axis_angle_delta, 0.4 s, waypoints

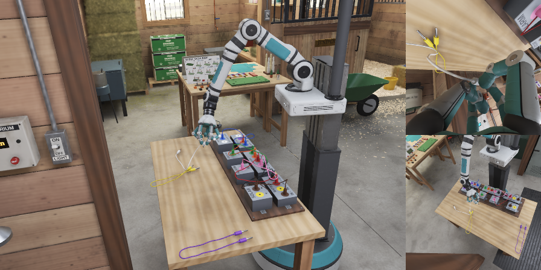R 594 172 175, 18 60 -78, 12 78 62, 28, tips 0 28 100, 26 -8 109, 13 14 148, -14 14 148, -26 -8 108. Base. Camera 598 1619 891, 0 -91 -42, -100 2 -5

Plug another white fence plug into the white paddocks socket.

position: -2.1 -4.1 2.5; rotation: -0.31 0.02 -0.95 25.3; gripper: 1.3; thumb: 0.0 0.0 0.0; index: 0.0 0.0 0.0; middle: -0.5 -0.1 -0.2; ring: 0.5 -0.1 -0.1; little: 0.0 0.0 0.0
